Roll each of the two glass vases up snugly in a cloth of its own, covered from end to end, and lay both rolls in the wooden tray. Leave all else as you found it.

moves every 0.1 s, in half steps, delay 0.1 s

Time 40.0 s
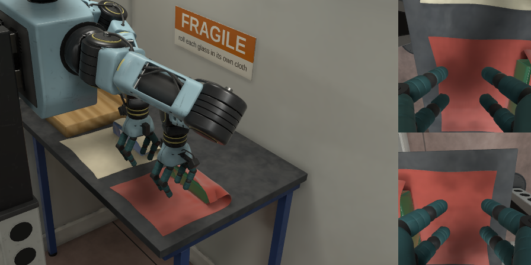C531 R492704514500600500422500438037t518473631i519526631m481526631r481474631e510615449 L465704548500600500579500562037t519526631i519474631m481474631r481527631e437627615

R471586479e505540519 L471586479
R474586482 L474588482
R480572486 L480574486
R487552492 L487554492
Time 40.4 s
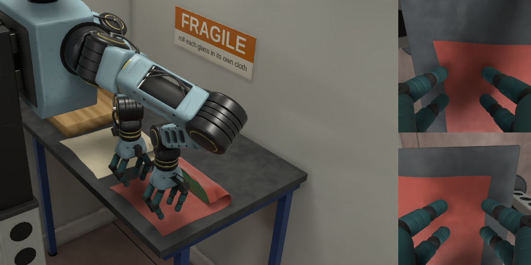C531 R486721510500600499422499438037t518473631i519526631m481526631r481474631e511621452 L460720543499600500579500562037t519526631i519474631m481473631r481527631e437635610

R493534498 L493534498
R496526501 L496528501
R498518501 L498520501
R498510501
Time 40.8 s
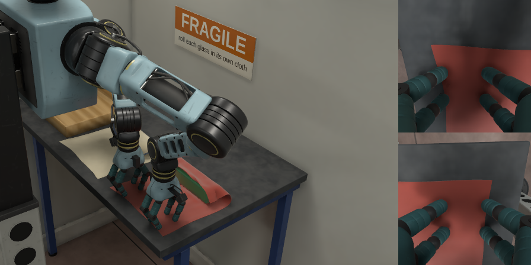C531 R485727509500600500422499438037t518473631i519526631m481526631r481474631e512625455 L459727543500600500579500562037t519526631i519474631m481473631r481527631e436640608

hold
hold
R497496499 L498494501
R500488500 L499488503
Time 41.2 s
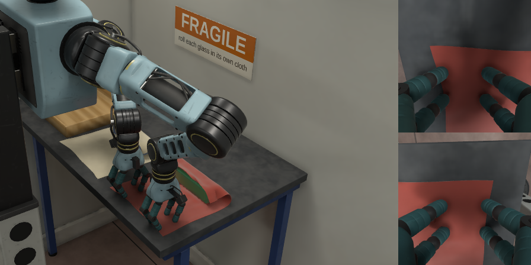C531 R485728509500600500422500437037t518473631i519526631m481526631r481474631e512626456 L459728543500600500579500562037t519527631i519474631m481474631r481527631e435640608

R504488505r500499500 L504488505
R507492508 L507492508
R507502508 L505502507
R504510505 L502510506
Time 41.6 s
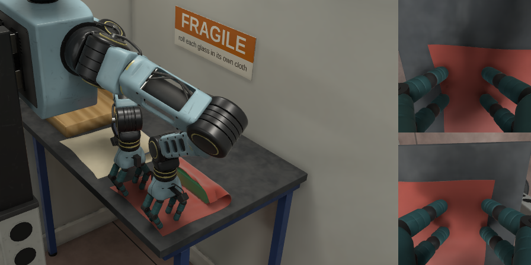C531 R486727510500600500422499438037t518473631i519526631m481526631r481473631e512625455 L460726543500600500579500562037t519527631i519474631m481474631r481527631e435639608

R501510502 L499512503
Rr500501500
hold
hold
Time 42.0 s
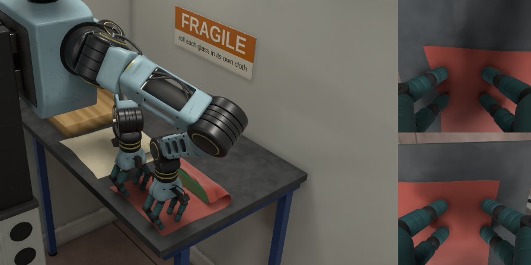C531 R487728510500600500422499437037t518473631i519526631m481526631r481473631e513626456 L460728544500600500579500562037t519526631i519474631m481474631r481527631e435640608

R501502502t500504500i500495500m500496500r500504500 L501502502t500495500i500505500m500504500r500495500
R503502503 L503502503
R504502505t500504500m500496500r500504500 L504502505t500495500m500504500r500495500
R504502505t500504500i500496500m500496500r500504500 L504502505t500495500i500504500m500504500r500495500
R506502506t500504500i500496500m500496500r500504500 L504502505t500495500i500504500m500504500r500495500e504494499
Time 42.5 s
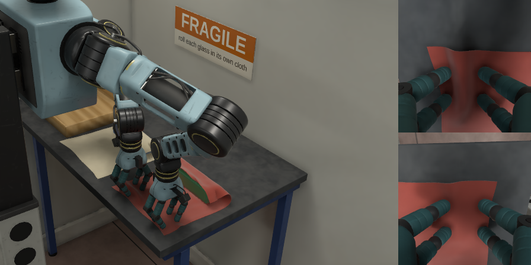C531 R487728511500600500422499437029t518477631i519522631m481523631r481476631e513626457 L461728544500600500579500562028t519522631i519478631m481477631r481523631e435640608

R506502506t500504500i500496500m500496500r500504500 L504502505t500495500i500504500m500504500r500495500
R506502506t500504500i500496500m500496500r500504500 L504502505t500495500i500504500m500504500r500495500
R504502505t500504501i500496501m500496501r500504501 L504502505t500495500i500504500m500504500r500495500
R504502505t500504501i500496501m500496501r500503501 L505502507t500495500i500504500m500504500r500495500
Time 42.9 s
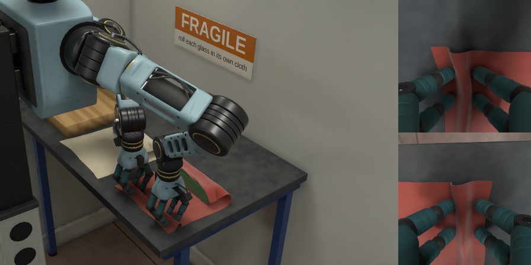C531 R488728512500600500422499438019t518483631i519518631m481519631r481482630e513626457 L462728545500600500579500562018t519516631i519482631m481481631r481517631e436639608

R504502505t500504500i500496500m500496500r500504500 L505502507t500495500i500504500m500504500r500495500
R506504504t500505500i500495500m500495500r500505500 L505502507t500495500i500504500m500504500r500495500
R506504506t500505500i500495500m500495500r500505500 L504502505t500495500i500504500m500504500r500495500
R506502506t500505500i500495500m500495500r500504500 L504502505t500495500i500499500m500498500r500495500
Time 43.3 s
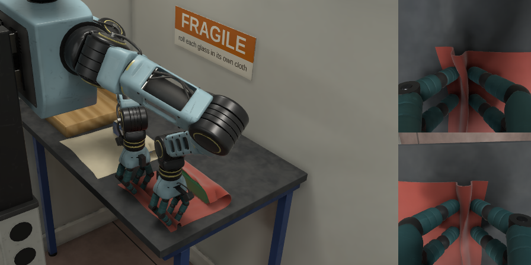C531 R489728513500600500422499438009t518488631i519513631m481514631r481487631e513626458 L463728546500600500579500562007t519510631i519487631m481486631r481512631e436639609

R504502505t500505500i500495500m500496500r500504500 L504502505t500495500r500495500
Rt500505500i500496500m500496500r500504500 Lt500495500r500495500
Rt500505500i500495500m500496500r500504500 Lt500495500r500495500
Rt500506500i500499500m500496500r500504500 Lt500496500r500495500
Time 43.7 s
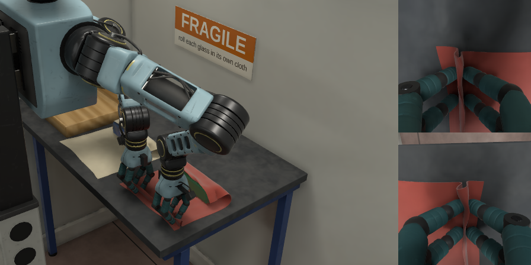C531 R490728513500600500422499437000t518493631i519509631m481509631r481491631e514626458 L464728547500600500579500562003t519505631i519486631m481485630r481507631e436639609

R498504501t500501499m500495500r500505500 Li500499500r500495500
Ri500499499m500494500r500506500 Lt500492496i500512496m500511496r500489494
Rm500498499r500505499 Lt500485491i500525489m500523490r500479487
Rt500511496i500486494m500486493r500513493 Lt500480486i500533482m500531483r500473479
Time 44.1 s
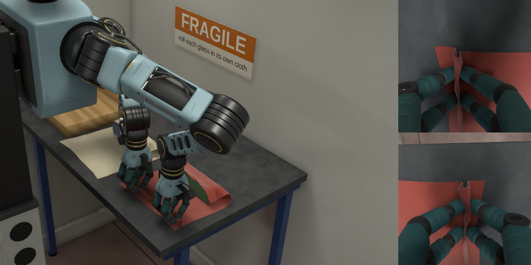C531 R491727514500600500422500437000t518494632i519510632m481508632r481492632e514625458 L464728547500600500579500562001t519501631i519484631m481485630r481501631e436638609

Rt500518491i500476487m500475485r500524485 Lt500480487m500530484
Rt500523487i500468480m500467478r500532478
hold
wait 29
R500488500 L499484503
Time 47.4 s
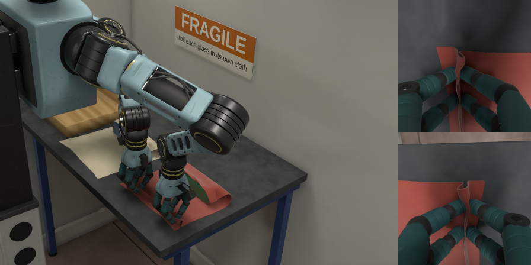C531 R491728514499600500422500437000t518495631i519510631m481508632r481493632e514625458 L464728547500600500579500562000t519501631i519486631m481486630r481502630e436639609

R501470502 L501468504
R507446508 L507444508
R514428514 L514428514
R525414523 L525414523
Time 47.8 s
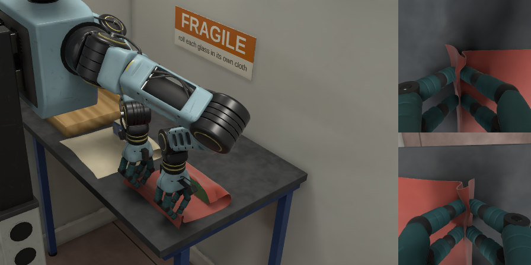C531 R492722514500600500422500437000t518495631i519510631m481508632r481493632e513624456 L465722548500600500579500562000t519501631i519486631m481486630r481502630e436636611

R537408531 L538406533
R552408543 L552408543
R563416552 L563416552
R575432560 L575434560
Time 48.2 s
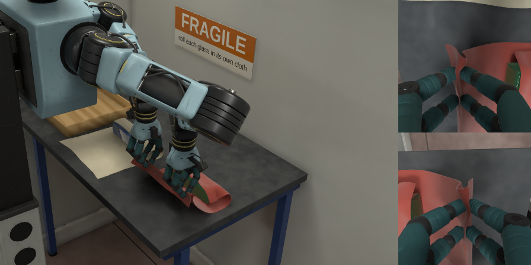C531 R498707520500600500422500437000t518495631i519510631m481508632r481493632e513618453 L472707553500600500579500562000t519501631i519486631m481486630r481502630e437628616

R582448568 L581450566
R588470572e529490557 L587472571
R588490572e529494564 L588490572
R585516569e528502571 L585516569
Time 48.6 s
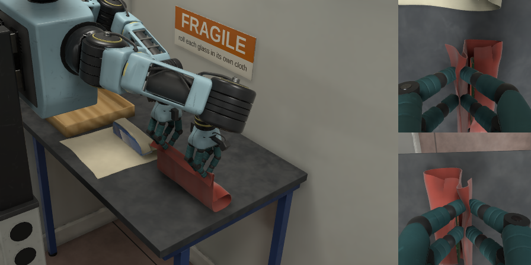C531 R512700531499600499422499437000t518495631i519510631m481508632r481493632e516615459 L486699564499600500579501562000t519501631i519486631m481486630r481502630e437623618

R579538565 L579540565
R567566555 L565568555
R554584542 L552586545
R539588533 L538590535
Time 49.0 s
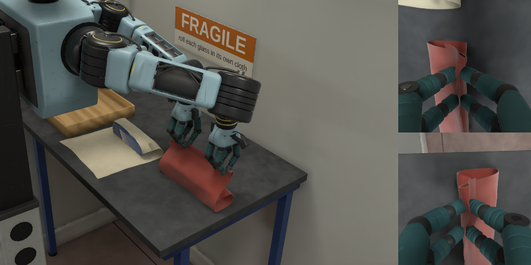C531 R525705540499600499422498437000t518495631i519510631m481508632r481493632e520617472 L498704573499600499579501562000t519501631i519486631m481486630r481502630e438626615

R530578525 L528580526
R518552515 L517554517
R506528506 L507528508
hold
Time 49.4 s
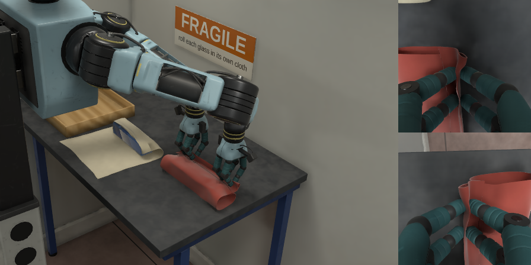C531 R531719546499600499422499437000t518495631i519510631m481508632r481493632e521624481 L505719579499600499579501562000t519501631i519486631m481486630r481502630e440633607

R497502499501502497500
hold
hold
hold
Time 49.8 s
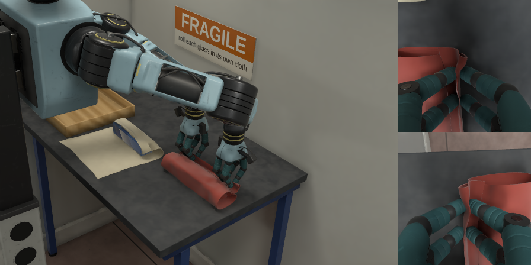C531 R531719545500600500421500438000t518495631i519510631m481508632r481493632e521624481 L505719579500600500579500562000t519501631i519486631m481486630r481502630e440633606

R508498510t500519489i500472483m500472482r500528482 L508500510t500484489i500528485m500526486r500476483
R515498518t500503496i500488493m500489493r500511493 L515498518t500499497i500513494m500512495r500494494
R520498520t500485500i500509499m500510499r500489499 L518498521t500518500i500495500m500494500r500516500
R517498517t500479500i500517500m500518500r500481500 L517498517t500524501i500487501m500487501r500524501
R514498514t500479500i500520501m500521500r500478500 L514498514t500523501i500483502m500483502r500526501
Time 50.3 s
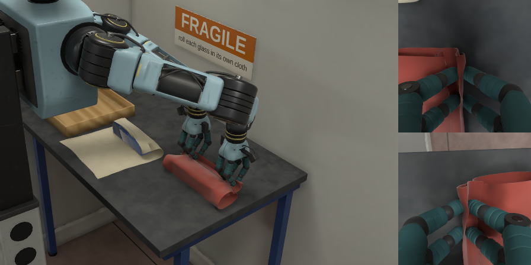C531 R533719547500600500422500438000t518493631i519509631m481508631r481492631e521625483 L506719581500600500579500562000t519504630i519488629m481487630r481503630e440634604

R511496513t500490500i500512501m500513500r500487500 L511498513t500511500i500489501m500490501r500515500
R509496514m500505500r500495500 L510496511t500503500i500496501r500505500
R509492514t500501500i500501500 L509492512t500499500i500499500
R502464510t500501500e505484507 L502464510
